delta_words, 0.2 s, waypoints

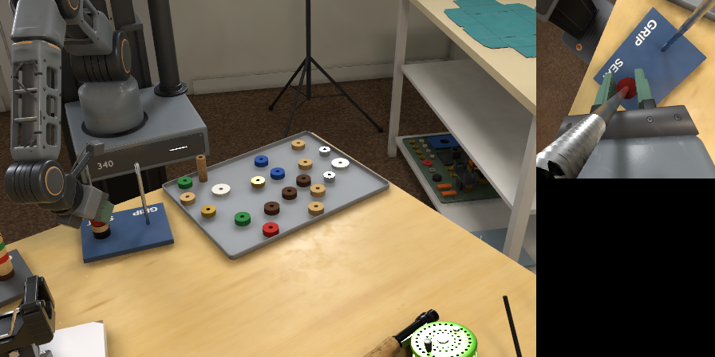R -354 661 921, 24 76 60, 93 -1 -37, 29. Base. Camera 729, -2 55 84, 100 4 0

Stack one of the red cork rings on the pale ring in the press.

R left 1 near 1 tipaway 0 open 13 B500500500
